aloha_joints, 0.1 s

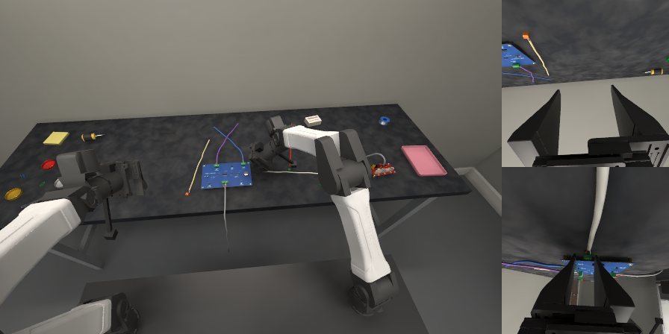R joints 17 51 73 33 52 -56, 545 -74 816, 11 68 -73, -99 16 0, 28. L joints -7 -17 136 12 84 -4, 400 328 954, 76 -1 -65, 0 100 -1, 75. Head -5 52. Camera 29 -6 1499, 61 -5 -79, -9 -100 0
[-0.123, -0.305, 2.381, 0.202, 1.471, -0.075, 1.00, 0.293, 0.896, 1.266, 0.584, 0.906, -0.980, 0.37, -0.086, 0.912]

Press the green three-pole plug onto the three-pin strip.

[-0.123, -0.305, 2.381, 0.202, 1.471, -0.075, 1.00, 0.293, 0.896, 1.266, 0.584, 0.906, -0.980, 0.37, -0.086, 0.912]
